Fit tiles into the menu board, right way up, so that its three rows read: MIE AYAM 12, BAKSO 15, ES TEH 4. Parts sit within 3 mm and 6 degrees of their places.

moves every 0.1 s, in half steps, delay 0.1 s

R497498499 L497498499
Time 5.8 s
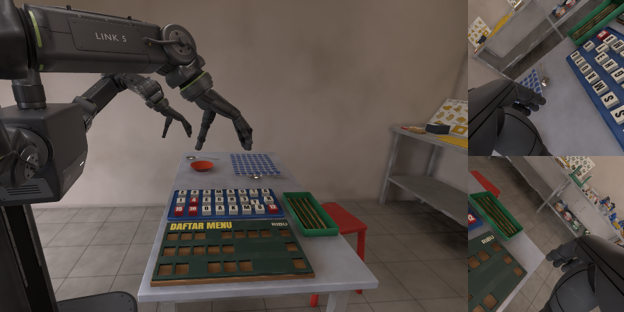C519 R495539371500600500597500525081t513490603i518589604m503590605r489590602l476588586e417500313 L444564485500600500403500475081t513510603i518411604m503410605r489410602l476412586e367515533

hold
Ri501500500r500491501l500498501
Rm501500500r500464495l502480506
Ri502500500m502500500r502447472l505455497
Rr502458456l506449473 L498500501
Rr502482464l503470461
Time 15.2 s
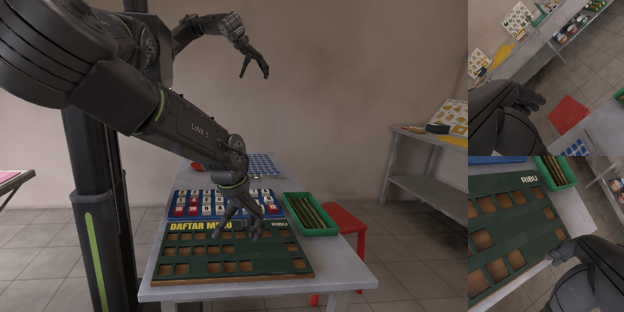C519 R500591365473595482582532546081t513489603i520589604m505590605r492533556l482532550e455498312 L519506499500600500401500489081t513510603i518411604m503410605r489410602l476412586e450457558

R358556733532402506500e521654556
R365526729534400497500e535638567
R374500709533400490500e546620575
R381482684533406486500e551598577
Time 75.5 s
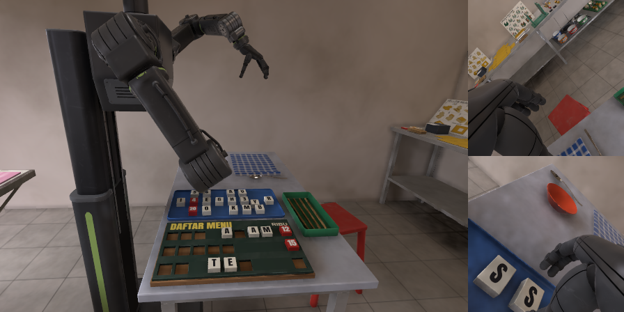C519 R475612470499600500494500600051t513507605i520571606m505571606r492534555l482532550e485553374 L519506500500600500401500489081t513510603i518411604m503410605r489410602l476412586e449457558

hold
hold
hold
R499514498t500504500i500495500m500495500
R499526498500502500500
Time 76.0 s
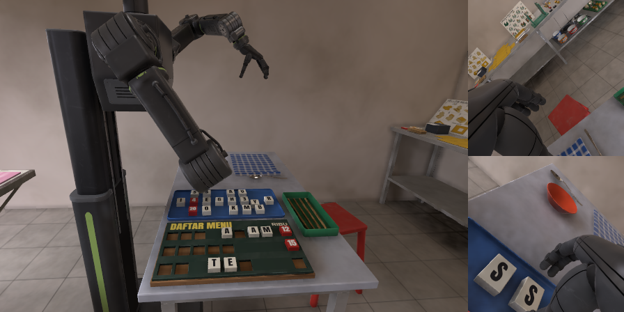C519 R475612469499600500494500600051t513508605i520571606m505571606r492534555l482532550e485553374 L519506500500600500401500489081t513510603i518411604m503410605r489410602l476412586e449457558

R497532499t500504500m500494500
R496530497t500504500i500495500m500494500
Rt500504500i500495500m500494500
R499510498t500504500i500494500m500494500
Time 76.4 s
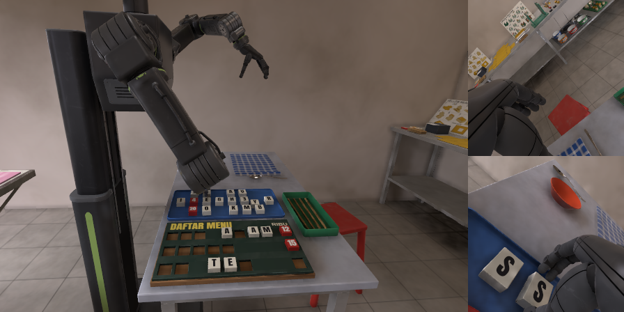C519 R475617469499600500495500600038t513513605i520564606m505563606r492534555l482532550e484554374 L519506500500600500401500489081t513510603i518411604m503410605r489410602l476412586e449457558

Rt500504500i500494500m500494500
R499496498t500500499i500494500m500499500
R499474498t500503499i500498499m500497498
R499452494t501510499i499497499m500495498r500500499l500501499
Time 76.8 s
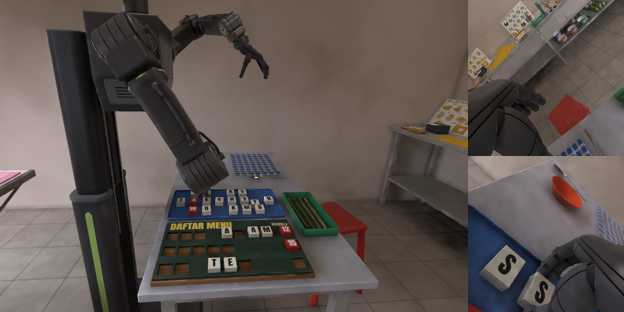C519 R475618469499600500495500600034t513513604i520559606m505559606r492534555l482532550e483554375 L519506500500600500401500489081t513510603i518411604m503410605r489410602l476412586e449457558

R502448472t501517497i499495498m500493497r500500497l501500498
R507460443t501518497i499493499m500493498l501500498
R512474407500498500500m500492498r500500498l501500498
R515482381i499492498r500500498l501500498
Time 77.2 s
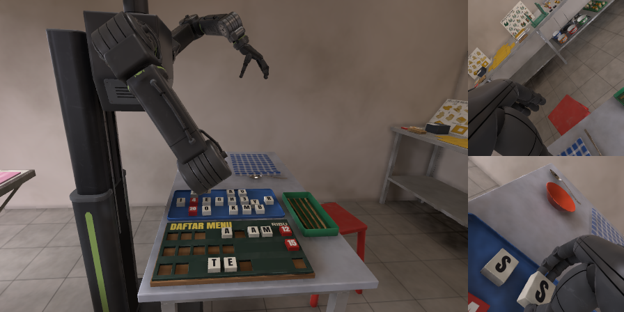C519 R476610464499600500495500600031t513515604i520559606m506559605r492534553l483533548e485552370 L519506500500600500401500489081t513510603i518411604m503410605r489410602l476412586e449457558

R519486366500498500500t501516497m499491497r500500498l500500498
R519488361r499500498l500500498e495428382
R518490360500498500500
R518492360r500500498l500500498
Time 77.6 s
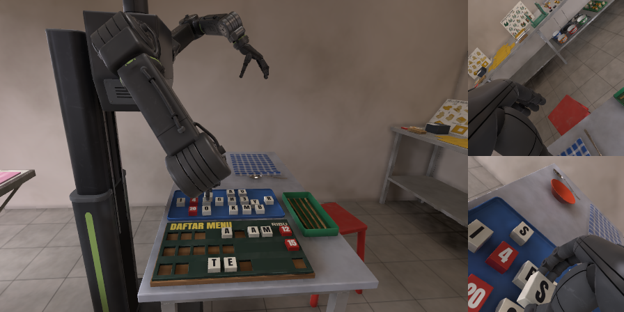C519 R480608443500600500494500600031t513515604i520559605m505558605r492534551l482533546e485543351 L519506500500600500401500489081t513510603i518411604m503410605r489410602l476412586e449457558

R520496359500498500500
R520496361500498500500
R520498361r500501498l500501499
R520498361498498501500
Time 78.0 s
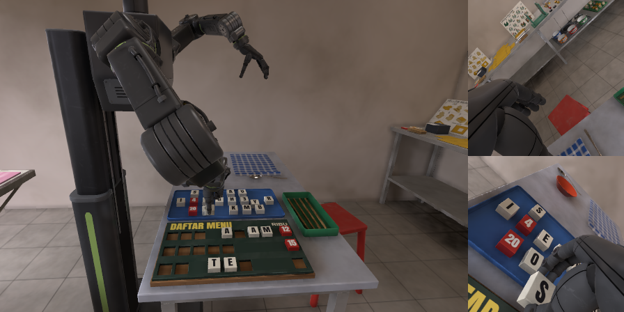C519 R483607420500600501492499600031t513515604i520559605m505558605r492534549l482533544e481529334 L519506500500600500401500489081t513510603i518411604m503410605r489410602l476412586e449457558

R520502361498498501500
R520504365
R518506378
R516508396r499501499l500501499
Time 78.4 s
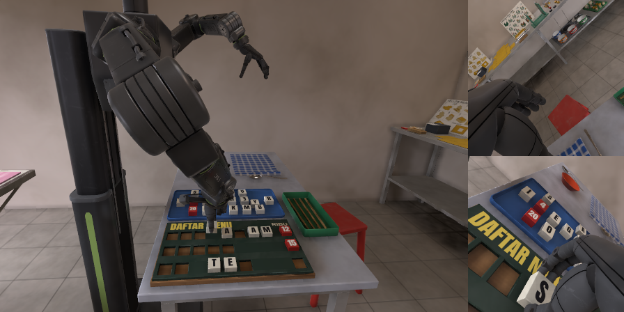C519 R487607397500600501491499600031t513515604i520559605m505558605r492534548l482534543e477514323 L519506500500600500401500489081t513510603i518411604m503410605r489410602l476412586e450457558

R509506433500498500500
hold
hold
R499500498
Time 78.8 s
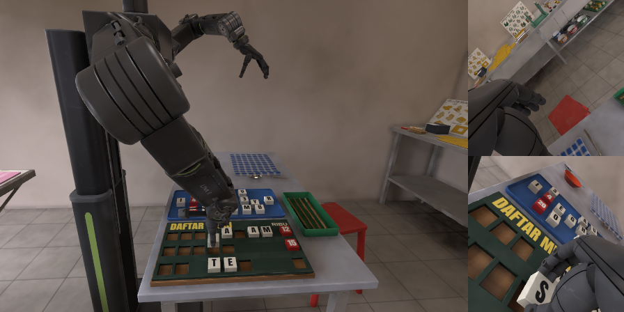C519 R489608386500600501491499600031t513515604i520559605m505558605r491535547l482535542e472509319 L519506499500600500401500489081t513510603i518411604m503410605r489410602l476412586e450457558

hold
hold
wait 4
R497498504
hold
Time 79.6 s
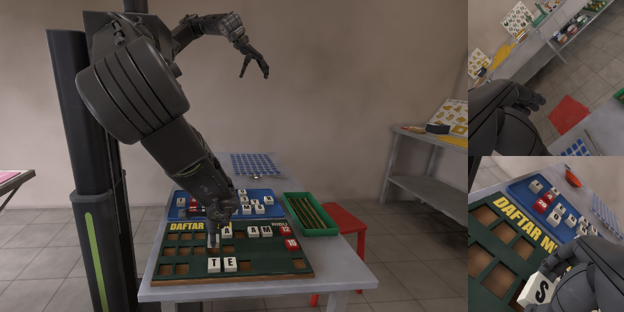C519 R489609386500600500491500600031t513515604i520559605m505558605r491535547l482535542e472509319 L519506500500600500401500489081t513510603i518411604m503410605r489410602l476412586e450457558

hold
hold
R501512502
R502522504500498500500
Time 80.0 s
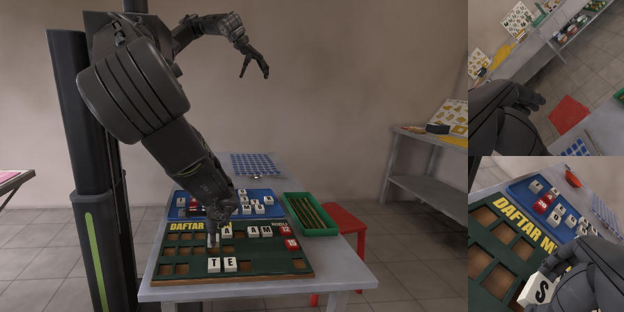C519 R489609386500600500490500600031t513515604i520559605m505558605r491535547l482535542e472509319 L519506500500600500401500489081t513510603i518411604m503410605r489410602l476412586e450457558

R501528502
R501526502t500516497m500492498r500501500
R498522501
R498516501
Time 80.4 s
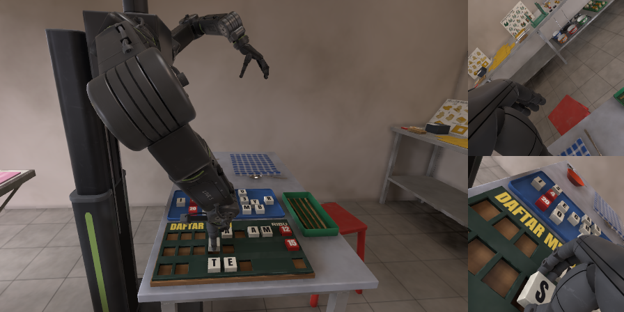C519 R489612386500600500490500599031t513515604i520559605m505558605r491535547l482535542e474512321 L519506500500600500401500489081t513510603i518411604m503410605r489410602l476412586e450457558

R497510499
hold
hold
hold
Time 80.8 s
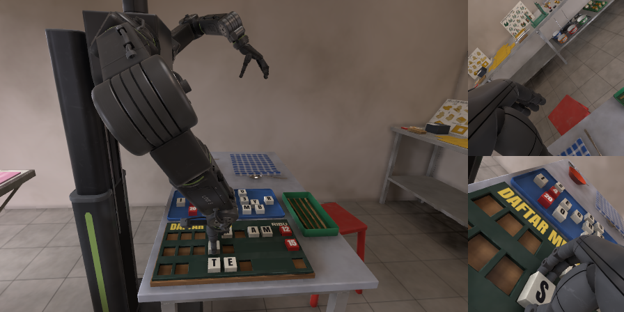C519 R489615386500600500490500599031t512515604i520559605m505559606r491536547l482535542e474514321 L519506500500600500401500489081t513510603i518411604m503410605r489410602l476412586e450457558

hold
hold
Rt500508499i500496500m500496499
R498498501t501500500i500499500m500499500
Rt500499500i500501500m500501500
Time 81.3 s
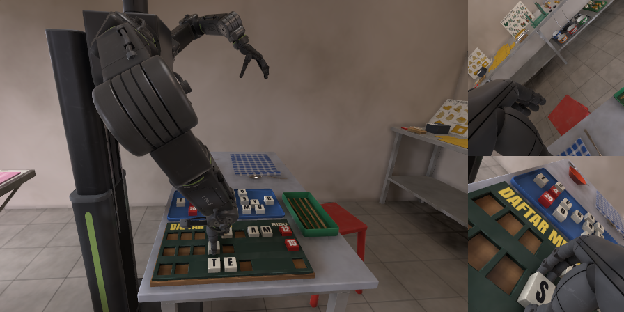C519 R489615386500600500490500599032t512514605i520559606m505559606r491536547l482535542e474514321 L519506500500600500401500489081t513510603i518411604m503410605r489410602l476412586e450457558

R498494501t500499500i500502500m500502500
R498480501t500499500i500503500m500503500
R497466504t500498500i500503500m500503500
R490464525t500493500i500509500m500510500r500499503l500499503e513478500
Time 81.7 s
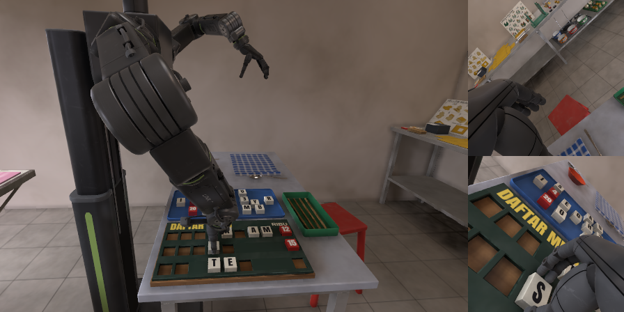C519 R489613386500600500490500599037t512512605i520562606m505562606r491536547l482535542e474513321 L519506500500600500401500489081t513510603i518411604m503410605r489410602l476412586e450457558

R481472556t500494500i500509500m500510499e528492511
R471482590t500497500m500507499r500499506l501499505e532522524
R464488616500502500500m500502499r500499504l501499502
R458490632r500500503l500500501
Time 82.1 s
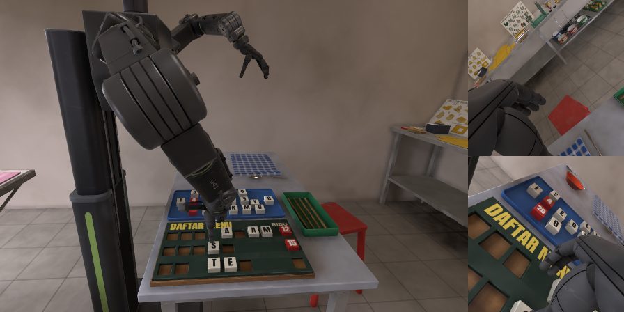C519 R486609396500600500489500599052t512507605i520571606m505571605r491535552l482533547e477512322 L519506500500600500401500489081t513510603i518411604m503410605r489410602l476412586e450457558

R456492637502506499500r500500502l500500501
R456494637501506497500
R458498637501506497500l500500501
R458500637r500500501l500500501
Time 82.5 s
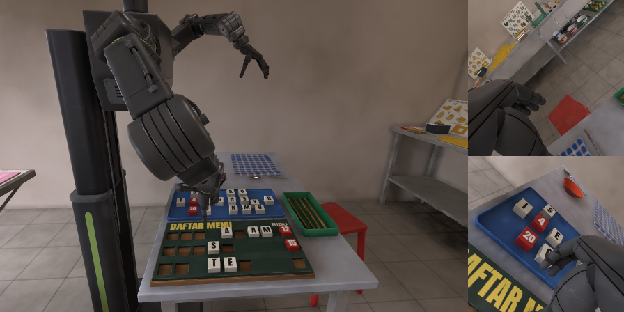C519 R479608418499600500491500600052t512507605i520571606m505571605r491534554l482533548e479525330 L519506500500600500401500489081t513510603i518411604m503410605r489410602l476412586e450457558

R458502637502506499500l500500501
R456504637r500499501
R456506637l501500501e502588613
R456508637500504500500e499580621
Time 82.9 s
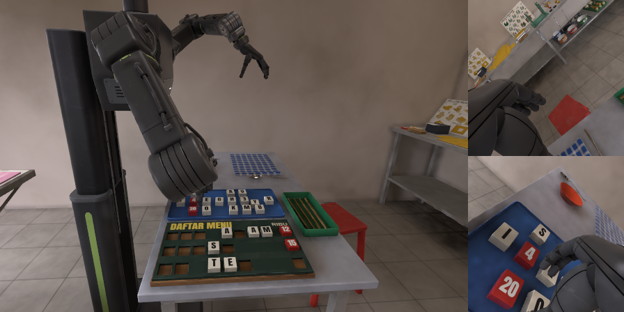C519 R472609441500600500494500600052t512507605i520571606m505571605r492534555l482533549e479542344 L519506500500600500401500489081t513510603i518411604m503410605r489410602l476412586e450457558

R456510633e492570624
R461512620500504500500e485558614
R467514601e483544597
R476510565e487526564
